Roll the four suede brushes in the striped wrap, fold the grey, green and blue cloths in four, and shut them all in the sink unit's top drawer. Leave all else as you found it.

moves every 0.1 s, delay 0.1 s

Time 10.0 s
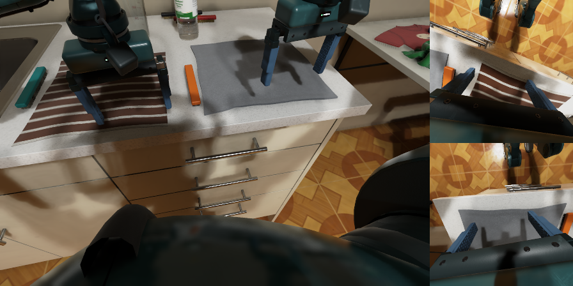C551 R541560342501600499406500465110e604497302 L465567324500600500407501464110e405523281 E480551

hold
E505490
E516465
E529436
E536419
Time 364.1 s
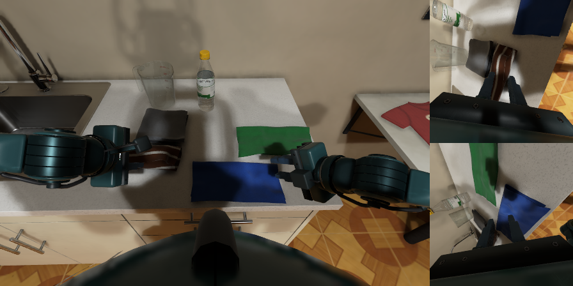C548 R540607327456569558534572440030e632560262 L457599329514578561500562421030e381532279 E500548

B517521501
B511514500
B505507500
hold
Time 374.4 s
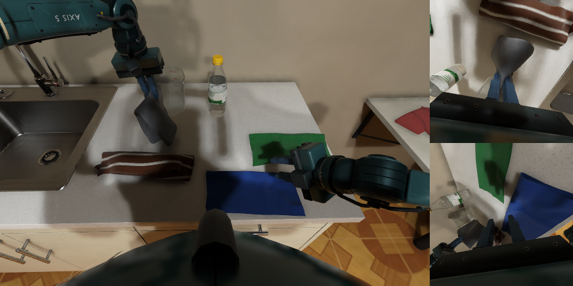C548 R540607327456568558534573440030e632560262 L457589376511599507401511496009e416523308 E500548

hold
hold
hold
hold
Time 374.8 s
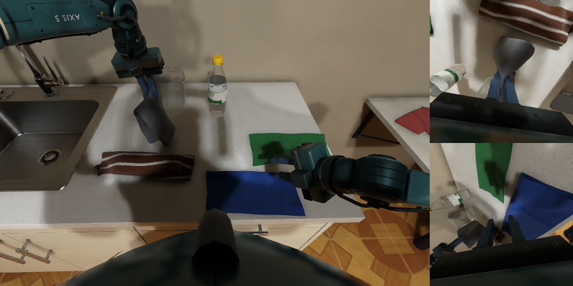C548 R540607327456568558534573440030e632560262 L457589376511599507401511496009e416523308 E500548

hold
hold
hold
hold
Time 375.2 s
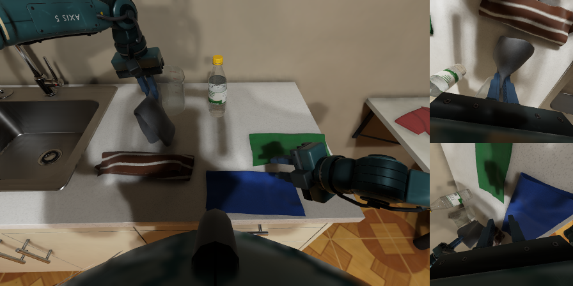C548 R540607327456568558534573440030e632560262 L457589376511599507401511496009e416523308 E500548

hold
hold
hold
hold
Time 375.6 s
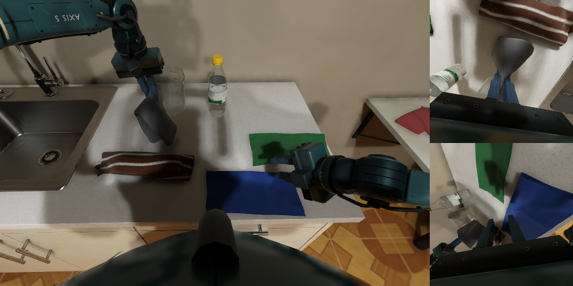C548 R540607327456568558534573440030e632560262 L457589376511599507401511496009e416523308 E500548

hold
hold
hold
hold
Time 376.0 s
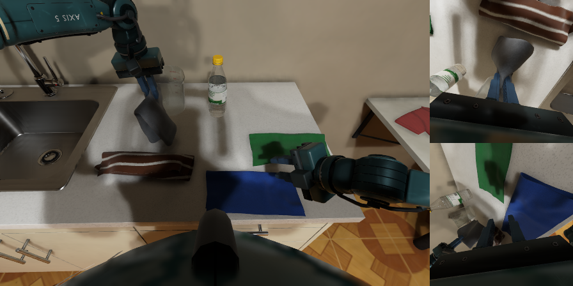C548 R540607327456568558534573440030e632560262 L457589376511599507401511496009e416523308 E500548

hold
hold
hold
hold
